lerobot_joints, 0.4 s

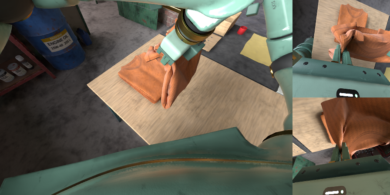R joints 66 48 -28 99 136 -138 -129, 504 -284 1153, 20 37 -91, -67 73 15, 7. L joints 116 -15 -89 89 131 -122 2, 371 -129 1151, 39 13 -91, 57 -81 13, 7. Torso joints 370. Base. Camera 120 -14 1389, 48 -10 -87, -20 -98 0
{"right_j1.pos": 65.8, "right_j2.pos": 47.6, "right_j3.pos": -27.6, "right_j4.pos": 99.1, "right_j5.pos": 136.1, "right_j6.pos": -137.6, "right_j7.pos": -129.2, "right_grip.pos": 6, "left_j1.pos": 115.9, "left_j2.pos": -15.2, "left_j3.pos": -89.3, "left_j4.pos": 88.8, "left_j5.pos": 131.2, "left_j6.pos": -122.1, "left_j7.pos": 1.6, "left_grip.pos": 7, "t1.pos": 370.3, "forward.pos": 0.0, "left.pos": 0.0, "turn_left.pos": 0.0}

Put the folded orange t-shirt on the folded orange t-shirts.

{"right_j1.pos": 65.9, "right_j2.pos": 47.7, "right_j3.pos": -27.6, "right_j4.pos": 99.4, "right_j5.pos": 136.1, "right_j6.pos": -137.6, "right_j7.pos": -129.1, "right_grip.pos": 5, "left_j1.pos": 116.1, "left_j2.pos": -15.2, "left_j3.pos": -89.3, "left_j4.pos": 89.1, "left_j5.pos": 131.5, "left_j6.pos": -122.0, "left_j7.pos": 1.9, "left_grip.pos": 5, "t1.pos": 370.4, "forward.pos": 30.7, "left.pos": -3.7, "turn_left.pos": -0.1}
